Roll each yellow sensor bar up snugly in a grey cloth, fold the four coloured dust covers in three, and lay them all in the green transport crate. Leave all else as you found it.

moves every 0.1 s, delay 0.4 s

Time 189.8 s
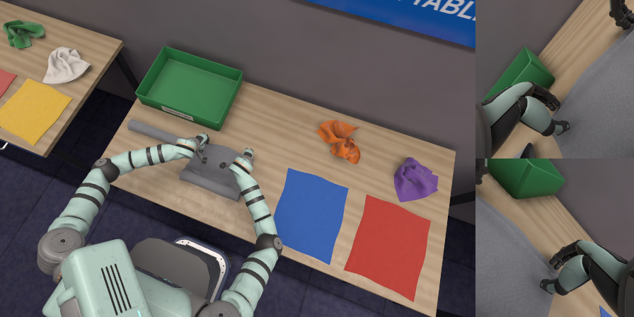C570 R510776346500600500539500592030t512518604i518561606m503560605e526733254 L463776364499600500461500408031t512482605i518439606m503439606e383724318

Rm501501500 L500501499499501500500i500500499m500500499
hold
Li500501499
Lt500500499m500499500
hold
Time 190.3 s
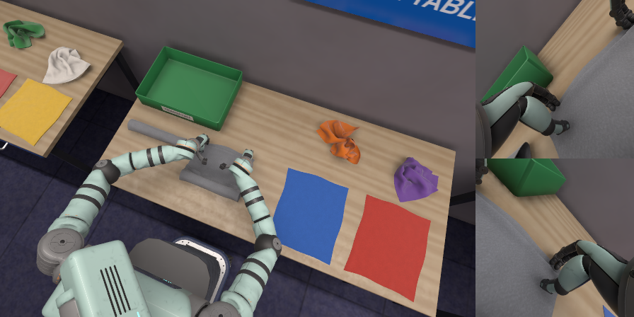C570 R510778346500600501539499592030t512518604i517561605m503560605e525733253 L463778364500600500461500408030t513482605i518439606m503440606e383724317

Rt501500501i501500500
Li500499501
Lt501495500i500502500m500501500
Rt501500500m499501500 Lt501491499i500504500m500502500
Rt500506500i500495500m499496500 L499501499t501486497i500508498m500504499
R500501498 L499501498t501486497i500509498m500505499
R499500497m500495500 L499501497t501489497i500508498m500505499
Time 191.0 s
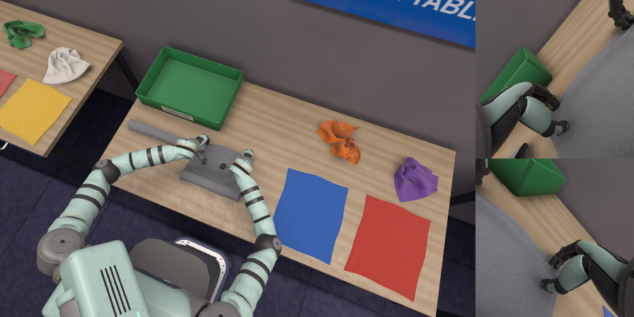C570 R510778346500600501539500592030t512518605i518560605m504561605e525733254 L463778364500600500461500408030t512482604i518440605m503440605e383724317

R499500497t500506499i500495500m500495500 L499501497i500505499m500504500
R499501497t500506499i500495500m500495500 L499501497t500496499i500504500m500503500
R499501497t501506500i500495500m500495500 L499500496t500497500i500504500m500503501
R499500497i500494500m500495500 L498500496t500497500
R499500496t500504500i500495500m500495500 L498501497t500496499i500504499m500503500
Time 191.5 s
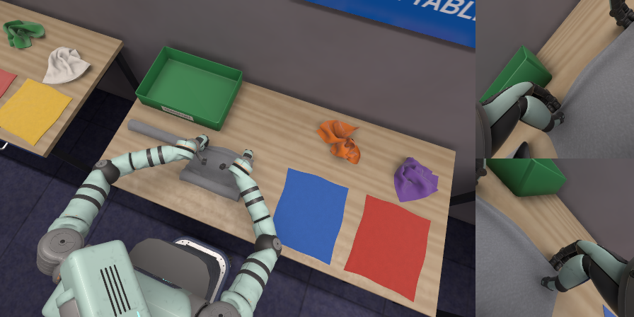C570 R510778346500600500539500592021t512523605i518555605m503556605e525734253 L462778363500600500461500408005t514465601i518450603m504446603e383725317

R499501496t500505500i500494500m500495500 L498501497t500495499i500505499m500503500
Rt500505500i500494500m500495500 L498501497
R500501497t500505500i500494500m500495500 L498501497i499506499m500502500
Rt500506500i500494499m500495500 L499502498t500494498m500502500
R500502499t500507500m500495500 Li499507498m500502500
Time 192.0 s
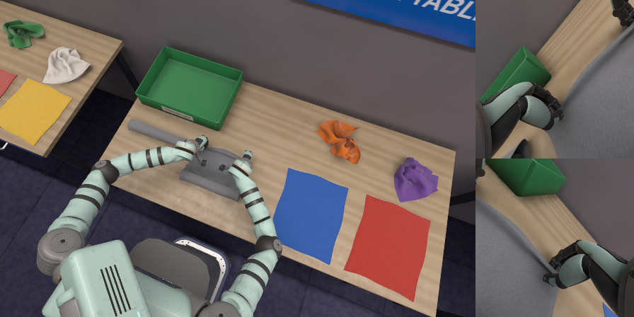C570 R509778344500600501539499592006t513530605i518548606m503548605e526734252 L462778362500600500461500408000t514463601i518452603m504451603e382725317

R500502499t500505499i499497499m500494500 Lt501493498m500502500
Rt501506498i499496499m500497499 Lt501492497m500502499
Rt501514496i499491497m501495498 Li500508497m500502499
Rt502521494i498487495m501494497 L499503499m500502499
Rt502525492i498485494m501493497
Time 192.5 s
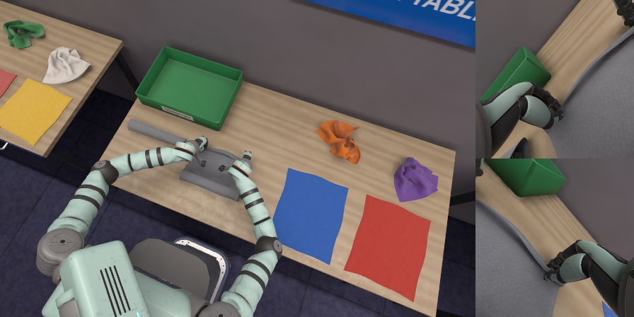C570 R509777344500600501539499592000t512532606i519544606m503543606e526734252 L462778361500600500461500408000t514463602i517452604m504453604e382725317

R500502499m501492496
Rt503524491
Ri500484493
hold
L499502499
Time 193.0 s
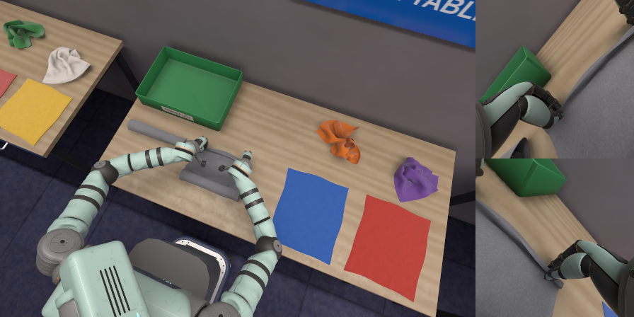C570 R509777344500600501539500592000t512533606i516544606m503542606e526734252 L462778361500600500461500408000t514463602i517452604m504454603e382725317

R500500499 L499500499
R500498499 L499498500
R500495498499499500500 L499494500500499500500
R500492497 L498490499
R500490497 L498488498
R499489496 L499488497
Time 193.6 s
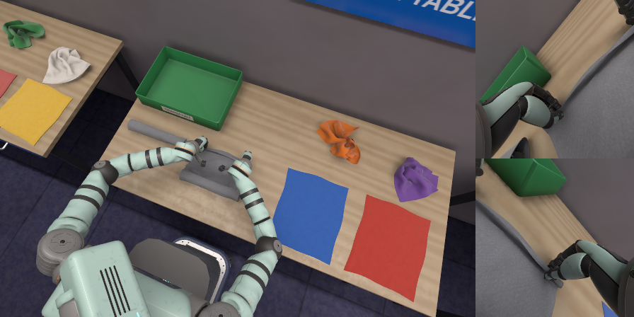C570 R509777344500600500539500592000t512533606i518543606m504542606e526735252 L462778361500600500461500408000t514463602i517452604m504454603e381725317

R499489496 L498489497
R499490496 L498490497
R499492497 L499492497
R499494498 L499494497
hold
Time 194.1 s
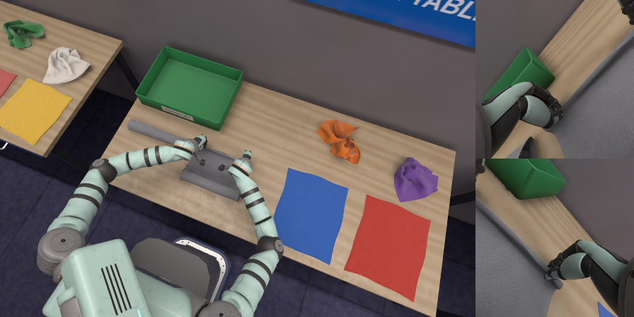C570 R509773343500600500539500592000t513533606i518543606m504543606e527734252 L461773361500600500461500408000t514463602i517452604m504454603e380723318

hold
hold
hold
hold
R499494496 L499494497
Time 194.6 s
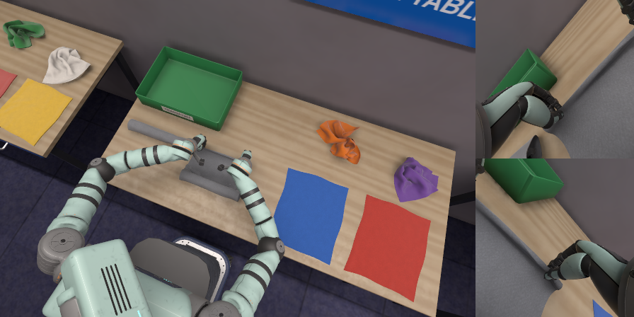C570 R508771342500600499539501592000t513533606i518543606m504543606e528734252 L461771360500600500461500408000t514463602i517452604m504454603e379723318

R497489492 L498489495
R496486489 L497485492
R495483486 L496482489
R494482485501500500500 L495482488
R493484484 L494484487
R493486483 L494485486
R493486483 L494486485
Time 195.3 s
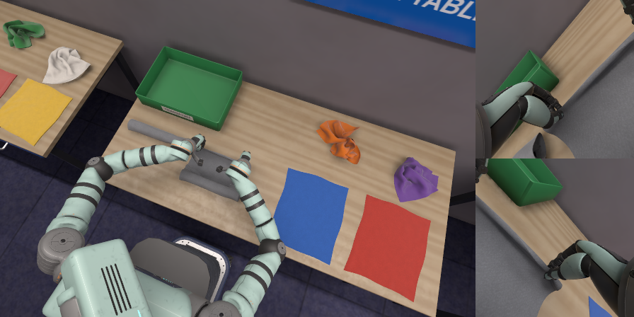C570 R507765338500600500539500592000t513533606i518543606m504543606e529734250 L460765357500600500461500408000t514463602i517452604m504454603e377721319

R493487482e503500496 L493487483
R492489481e503501495 L492488481
R492490480e502503495 L492490480
R492490479 L491491479
R491493479 L491493479e493496500
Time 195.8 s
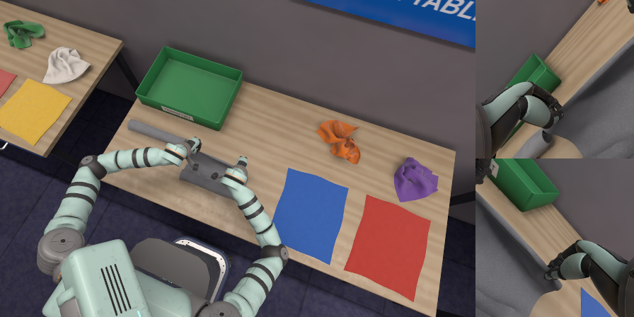C570 R503758329500600501539499592000t513533606i518543606m504543606e531736246 L456758350500600500461500408000t514463602i517452604m504454603e373719319

R491496480 L492496479
R492498479 L491498478
R491499478 L491499478
R491499478 L491499478
R491500478 L491500478
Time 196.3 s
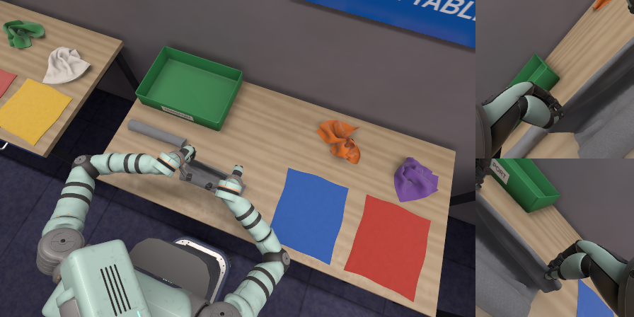C570 R498754318500600501538499592000t513533606i518543606m504543606e532738242 L452754339500600500461500408000t514463602i517452604m504454603e368718319

R491500479 L491500479
R492501480 L492501480
R492504480 L492503480
R492506481 L492506481
R493510482 L493510482
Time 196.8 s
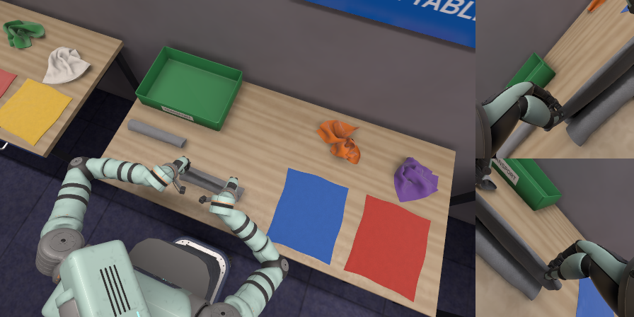C570 R493754307500600501538499592000t513533606i518543606m504543606e531743236 L447754327500600500461500408000t514463602i517452604m504454603e364720318

R493513482 L493513482
R494514484e502505487 L494515483
R494515485e503504488 L494515484
R494516486e502504487 L494516486
R495517487e502503487 L495517487
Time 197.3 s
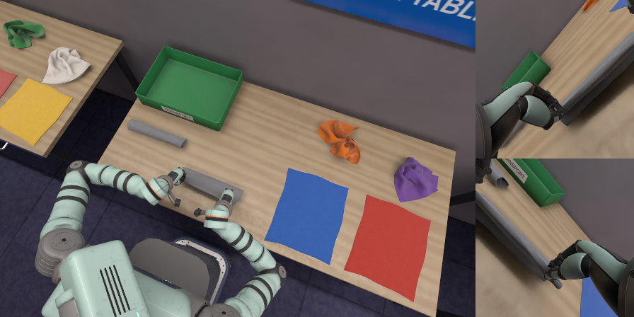C570 R489760297500600501538499592000t513533606i518543606m504543606e530748229 L443759317500600500461500408000t514463602i517452604m504454603e362724315

R496518488e503502488 L495518489
R496518490e503502490 L496517490
R497515493e503501493 L497514493
R498510496e502499496 L498510496
R499505497 L499505497
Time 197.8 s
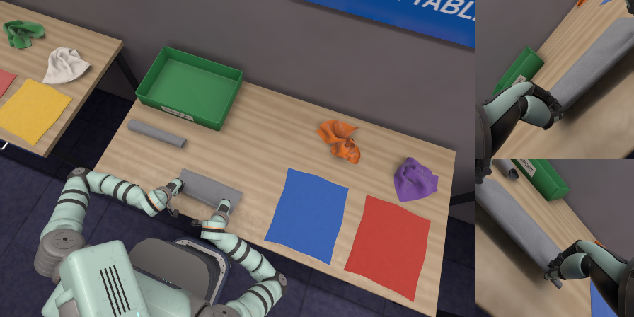C570 R486769290500600501538499592000t513533606i518543606m504543606e531750222 L440769310500600500461500408000t514463602i517452604m504454603e359730310

hold
L500499499
hold
hold
hold
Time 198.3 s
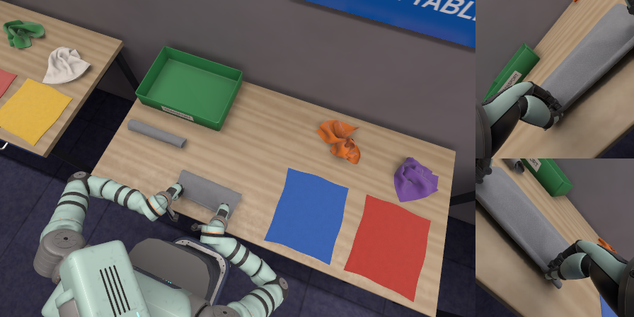C570 R485775288500600500538500592000t513533606i518543606m504543606e532750219 L439775308500600500461500408000t514463602i517452604m504454603e358733308

hold
hold
L500498500
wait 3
R500499499t502521492i498487494m500493496 L499500498t500494498i500507498m500501500
R500500499500501500500t501509496i499497498m499501498 Lt500502500i500501500m500497501
R499500498t500495499i500510501m499510499 L499500498t499511502i500495501m500492502
R499500498t500490498i501513500m499513499 L499501498t499514502i500492501m500491501
R499500498t501488499i501513500m500512500 L499501497t499513502i500492501
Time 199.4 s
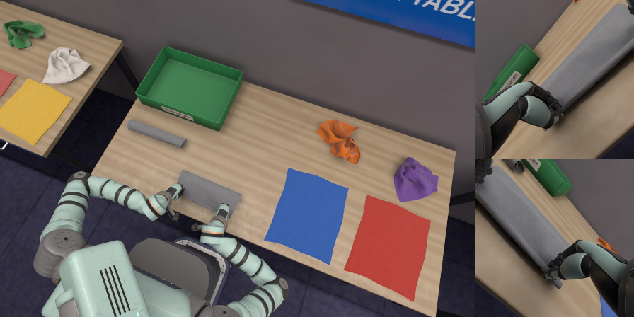C570 R485775288500600500538500592000t513533606i518543606m504543606e532750219 L439775308500600500461500408000t514463602i517452604m504454603e358733308

R500501498t500491499i500507499m500507500 L500501497t500507501i500496500m500497500
Rt500496500i500502499m500502500 L500501497
R499500498i500499500 L499500498
Ri500499500m500499500
Rt500501500 L499499499
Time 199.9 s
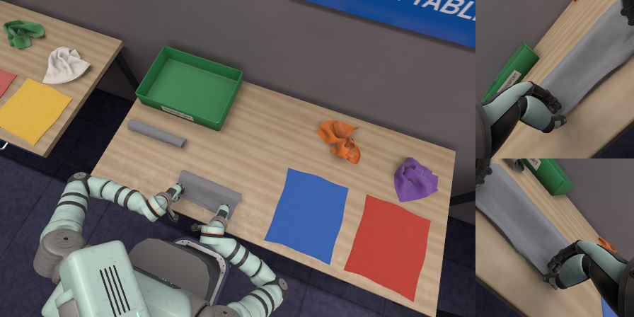C570 R485776287500600500539500592018t513525604i518556606m503555605e531751218 L439776307500600500461500408019t513476604i518445605m503445605e358733308

hold
hold
R499499498 L500499498
R499499496 L499499496
R498499494499500500500 L498499494500500499500
R497499492 L497499493
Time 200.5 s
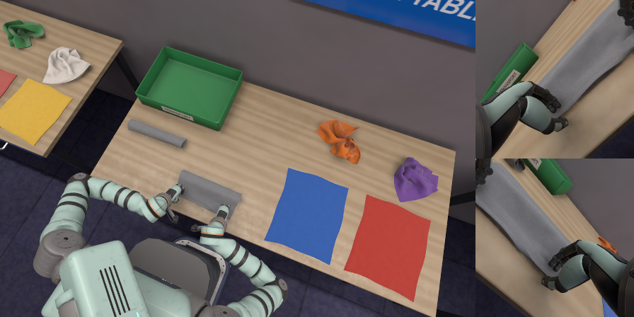C570 R485776287500600500539500592020t513523604i518556605m503556605e531751218 L438776307500600500461500408021t513477604i518445605m503445605e358734307

R496499491 L497499492
R496499491 L497499492
R496499491 L497498491
R496498491 L497498491e500501499
R497498492 L497498492
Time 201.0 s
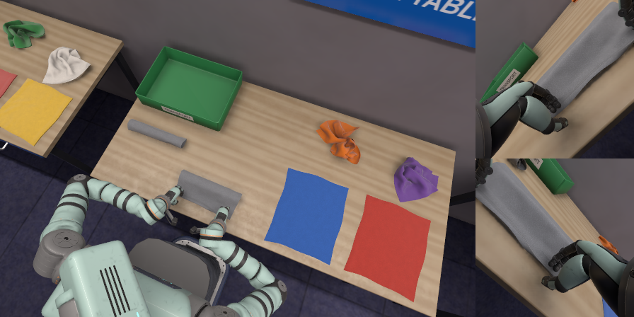C570 R484776284500600499539501592020t513523604i518556605m503556605e530752216 L437777304500600500461500408021t513477604i518445605m503445605e357735306

R498497494 L497497494
R498495496 L498495496
R499493497e501500502 L499493497
R499492497 L499491497
R499490498 L499490498
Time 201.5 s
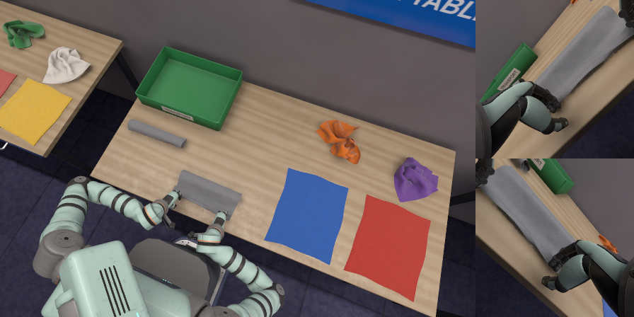C570 R482776280500600499539501592020t513523604i518556605m503556605e529754213 L436776300501600500461500408021t513477604i518445605m503445605e356736305

R499490499 L500491498
R499492499 L500492498
hold
hold
hold
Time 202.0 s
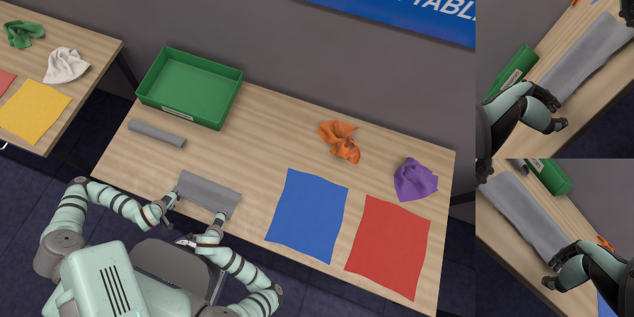C570 R481772279500600499539501592020t513523604i518556605m503556605e527755214 L436772299500600500461500408021t513477604i518445605m503445605e357737305

hold
R502496503501500501500t500497500i500503500m500503500 L501496503t500503500i500496500m500496500
R503492507t500491500i500509500m500509500 L503492507500500499500t500508500i500491500m500491500
R505489511501499501500t500486500i500514500m500514500 L505489511t500514500i500486500m500486500
R506488515501499502500t500488500i500512500m500512500 L506488513499500498500i500488500m500488500
R506489517501500502500t500492500 L507489515e501486510
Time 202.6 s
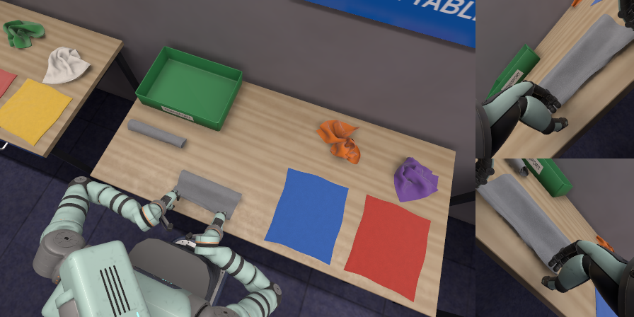C570 R482771280499600500539500592021t513523604i518556605m503556605e527755214 L436771300500600500461500408021t513478604i518444605m503444605e357736305

R505491518502500502500 L508491515500501498500e501487510
R505494518502500502500 L509494516500500497500
R505496518501500502500 L509496516499500497500
R504497519501500503500e508490512 L509497516499500498500
R504499519502500503500 L510499516499500498500
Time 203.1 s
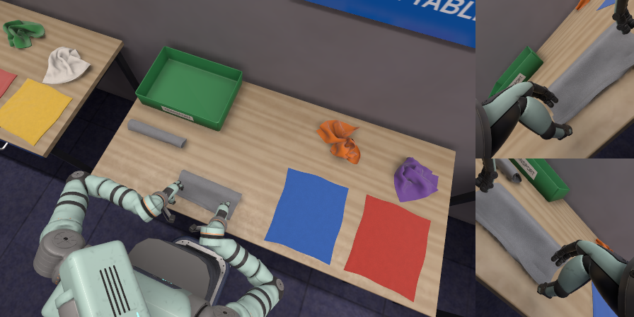C570 R485766288496600502539500592049t512509604i518570605m503570605e529752220 L440766308504600499461500408049t513491604i518430605m503429605e358730310

R504499520502500502500 L511499516499500497500
R504499520502500502500 L511498517500500497500
R503499520502500503500 L512499517500500497500
R503499519501500503500 L512500516499500497500
R502499516501500502500 L510499513499500497500
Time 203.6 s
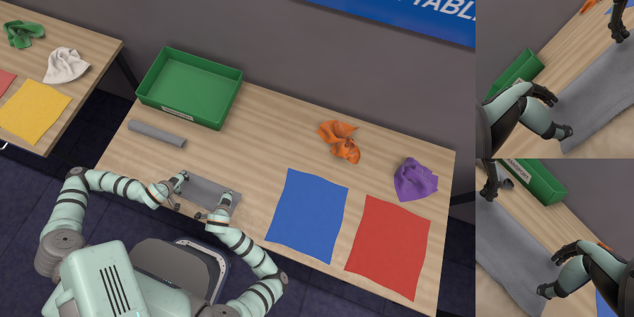C570 R487765300492600504539500592050t512508604i518570605m503570605e532748227 L445765317508600496461500408050t513492604i518429605m503429605e359728312

R501499511501500502500 L507498509
R500498505501500501500 L503498504
hold
R500498499
hold
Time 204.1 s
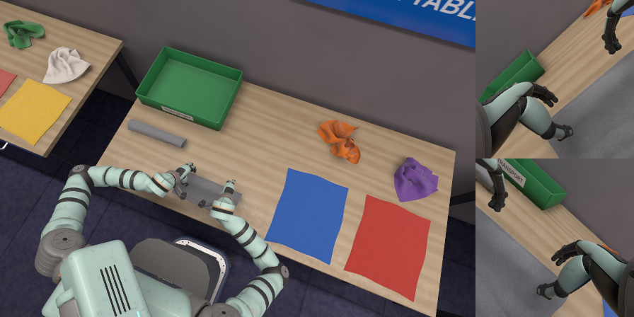C570 R489766309487599505539500592050t512508604i518570605m503570605e532745231 L451766325512599495461500408050t513492604i518429605m503429605e362727313

L500499499
hold
L500499499
hold
L500499499
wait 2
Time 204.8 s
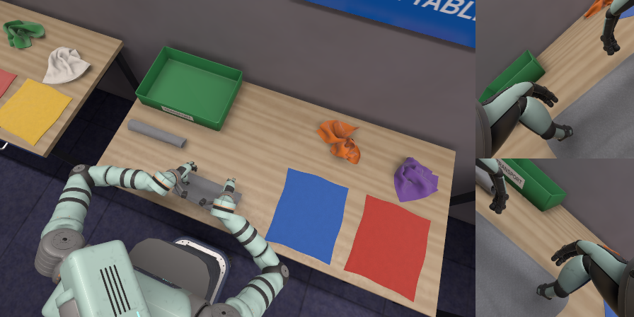C570 R489766310487599506539500592050t512508604i518570605m503570605e532745231 L452766326512599495461500408050t513492604i518429605m503429605e362727313

R499499497500500499500t500503500i500497500m500497500 L498498497t500496500i500503500m500503500
R499499494499500498500t500509500i500492500m500492500 L497498495501500502500t500490500i500509500m500508500
R499499491499500497500t500513500i500488500m500488500 L495499493502500503500t500487500i500513500m500512500
R498499489498500496500t500512500i500488500m500488500 L494499491502500504500t500488500i500512500m500512500
R498499489498500495500t500511500i500488500m500489500 L493499490501500504500t500490500i500511500m500512500
R498499489498500495500t500503500i500495500m500495500 L494499491501500504500t500499500i500501500m500501500
R498500490498500496500t500504500i500496500m500496500 L494500491502500504500t500494498i500505499m500502499
R497500490499500497500t500500499m500499500 L494500491502500504500t500498500i500503500m500503500e502499501
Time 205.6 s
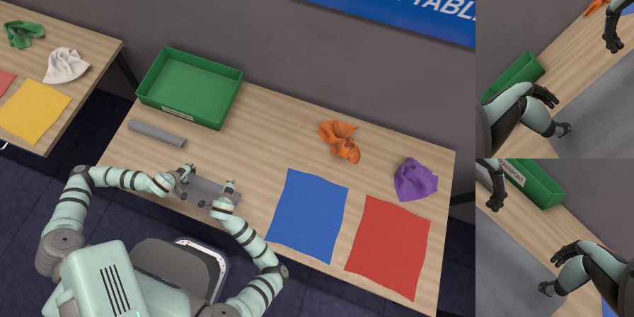C570 R489766307490599504539500592032t513517605i518562605m503562605e531746231 L450766324509600497461501408031t513482604i518439605m503438605e362728313

R497500490499500498500t501505499i500495499m500498499 L495500491501500503500t500498500i500502500m500502500
R498501490499500498500t500502500i500499500m500499500e500501499 L495500491500500502500t500494499i500504499m500503500
R498501491499500498500t500503499i500497499m500498499 L495500492500500501500t500499500i500501500
R498500491t501508498i500495498m500497499 L496500492t500496499i500503499
R498501491t500500501i500501500m500499500 L496501492500500501500t500502501i500499501
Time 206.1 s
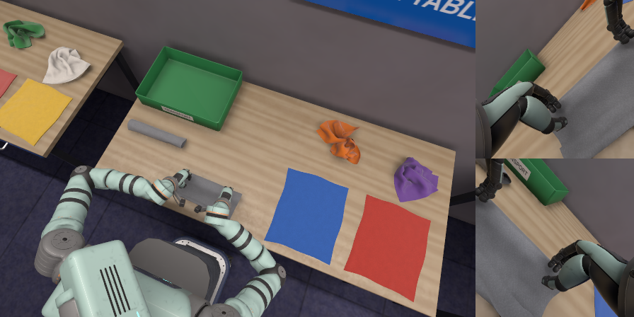C570 R488766302498600501539500592016t513524604i518553606m503553605e529748229 L446767319502600500461501408016t513474604i518447605m503446605e363728313

R497503492t500498501m500501501 L496503492t500498500i500501500m500501500
R497505492 L497504492t500502501i500498501
R497505492 L497505492
R497506493 L497506493
R497507494 L498507494
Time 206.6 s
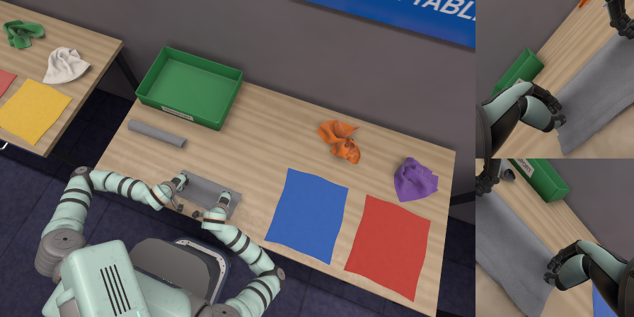C570 R487768297500600500539500592008t513529604i518549604m503551605e529750227 L444768315500600500461500408011t513472604i518449605m503448605e362730312

R498506495 L498506494
R498504496 L499504495
R499501497
hold
hold
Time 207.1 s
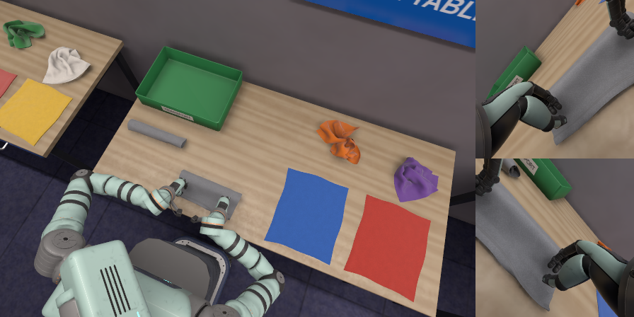C570 R485772294500600500539500592013t513526604i518552605m503552605e529751224 L443772312500600500461500408013t513473604i518448605m503448605e361733310

R500499499502500499500 L500499501502500499500
R500499500504500498500 L501499502504500498500
R500500500505500498500 L501500503506500498500
R500501499506500498500 L501501504506500498500
R499502499506500498500 L501502503506500498500
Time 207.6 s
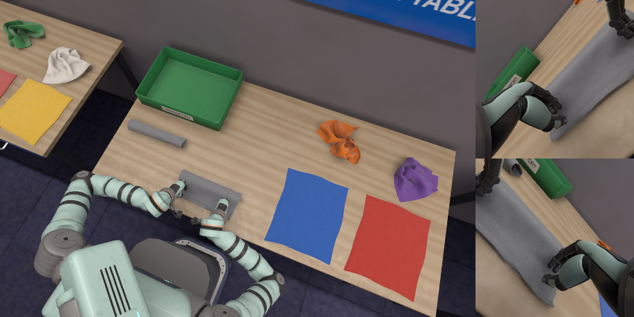C570 R485773293500600500539500592013t513526604i518552605m503552605e529751223 L443773311500600500461500408013t513473604i518448605m503448605e361733309

R499502499505500498500 L501502503505500498500
R500502499503500498500 L501502502504500498500
R500503499502501499500 L501503501
R500504499e503497501 L500504500
R500503499 L500504499
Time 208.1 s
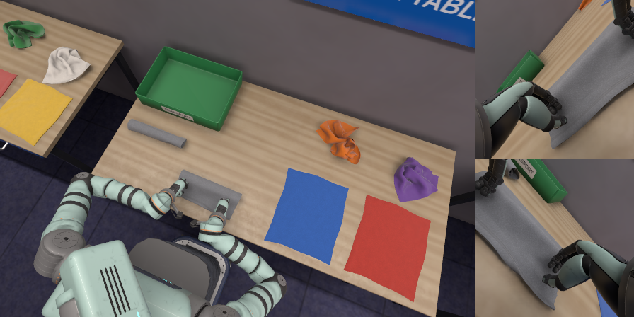C570 R485774294504599510538490592013t513526604i518552605m503552605e530751221 L443774313504599509461510408013t513473604i518448605m503448605e360734308

R499503499 L500503499
R499502498 L499502498
Le501498502
R500500499
hold
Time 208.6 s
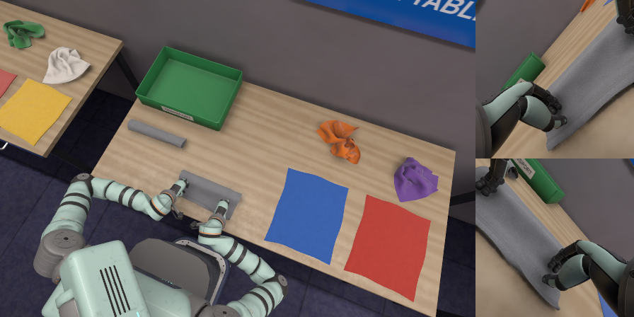C570 R485776294506599513539486591013t513526604i518552605m503552605e531750221 L444777314505599513461514409013t513473604i518448605m503448605e360735307

Lt499501500
Rt499500500
hold
Rt499499501
hold
R500499499
R499499498 L500499498
R499500496 L499499496
R498500494t500498500 L498499494t500501501
R497500493500499500500 L497499492
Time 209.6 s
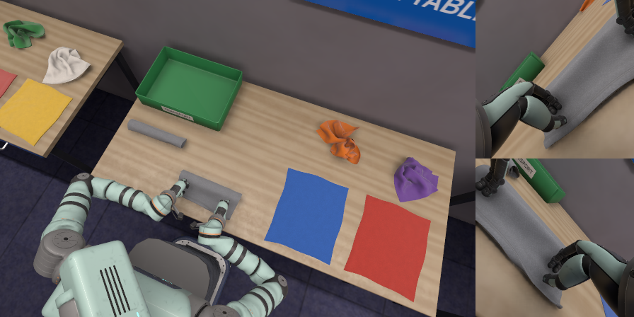C570 R485777293505599513539486591012t513527605i518552605m503552605e531750221 L444777314505599513461514409013t513473604i518448605m503448605e360735308

R497499493t500496500 L497499492t500502501
R497499493 L497499492
R497500492t500496501 L497499492
R497500492 L497499493
R497499492 L497500493500499500500t500503500
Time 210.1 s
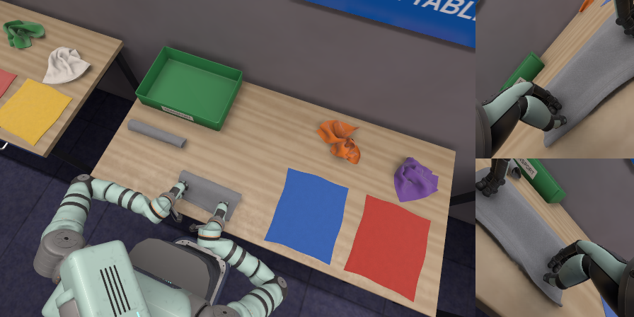C570 R484777291505599513538486591012t513528604i518552605m503552605e531751219 L443777311505599513461514409012t512472605i518448605m503448605e359736306

R497500492t500495501 L497500492
R497500493 L497499492
R496500492499500500500 L497499492499500500500e499500499
R496500492 L497499493499500501500
R497500492499500501500 L497499493499500501500
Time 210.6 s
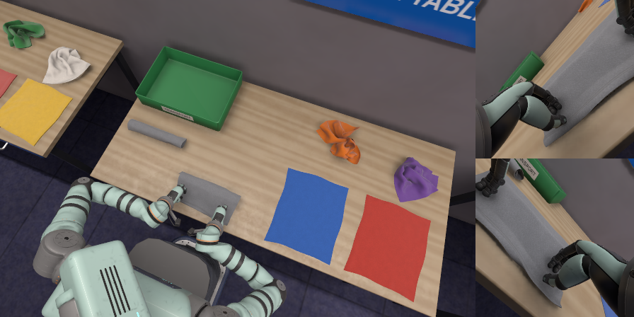C570 R482777287505599513538486591012t513527604i518552605m503552605e530753216 L441777307505599513462514409012t513473604i518448605m503448605e358739304

R497500492498500501500 L497499492
R497500492e500501499 L497499492499500500500
R497499494t499495501 L498499494
R498499496 L498499496
R499500497
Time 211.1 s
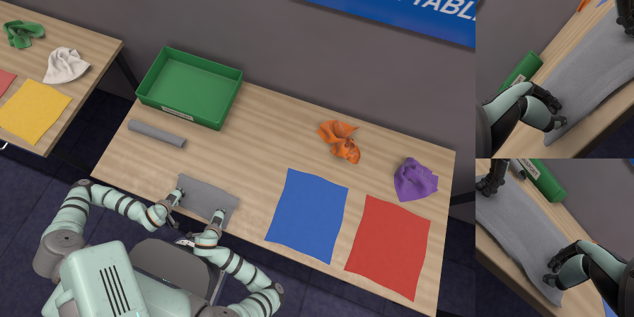C570 R481777283504599511539489592012t513527604i518552605m503552605e528754213 L439777304505599511462512408014t513474604i518448605m503448605e358740302

hold
hold
L500499499t501501500
hold
R500496499 L500496499
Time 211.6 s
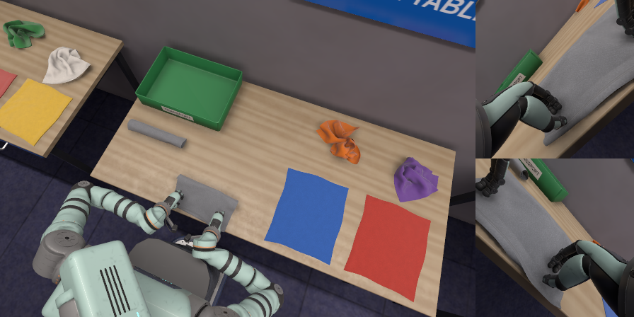C570 R480777281504599510539489592014t512526605i518552605m503552605e528754213 L439777302505599510462511408014t513474605i518448605m503448605e357741302

R500491499 L500490499
R500488499t501500500 L500486499t500499500
R500486499t501503499 L499486499e503498503
R500489499 L500490499e502497503
L500495499t499499500
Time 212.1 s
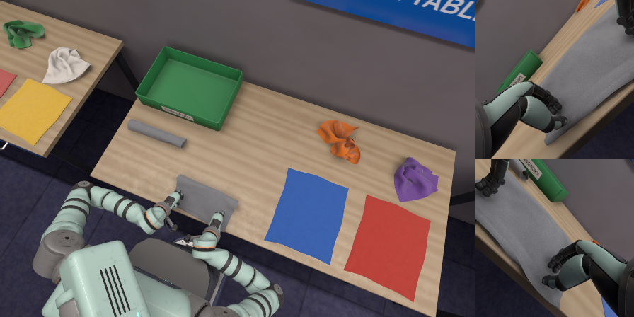C570 R480776281504599510539489592016t512524605i518552605m503552605e528755213 L439776302505599510462511408014t513475604i518448605m503448605e357741302

L500498499500500501500
Rt500501500
Rt500499500i500502500m500501500 Lt500501500i500499500m500499501
R500495502499500501500t500494500i500507500m500507500 L500495501499500499500t500506500i500494500m500493501
R500490506t500488500i500513500m500512500 L502490503t500512500i500488500m500488500
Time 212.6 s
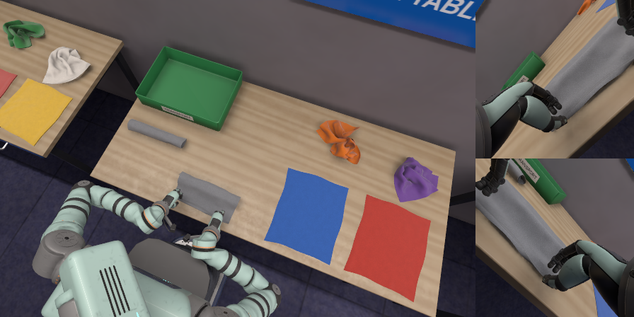C570 R480772281504599510539489592014t513526604i518552605m503552605e526755213 L439772302504599510462511408013t513474604i518448605m503448605e358740302

R501485510499499502500t500483500i500516500m500514500 L504485507498501499500t500516500i500484500m500483500
R503481515499499504500i500513500m500513500e498498515 L506481511496501498500t500514500i500487500
R505481519499500505500e500496518 L508481515496500497500m500492500
R505484521499500505500e500495518 L509485517496500497500
R505487522499500506500e502493518 L510489519495501497500
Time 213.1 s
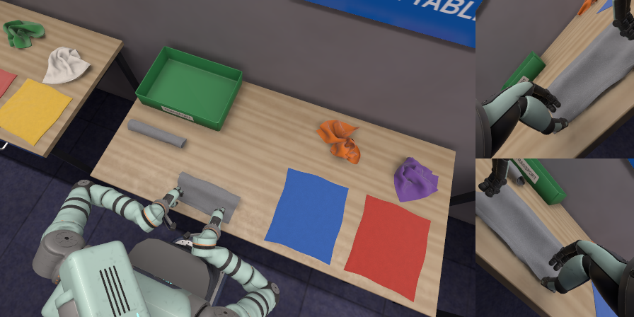C570 R480769283503600509539491592029t513519604i518561605m503560606e525756214 L439769303505600509462510408028t513481605i518440605m503440605e358740303

R506490524499500506500 L511491521495501497500
R506494522499500505500 L511493519495500497500
R505496517500500504500 L509495515496500497500
R502497509500500503500 L505497510498500498500
R501498503
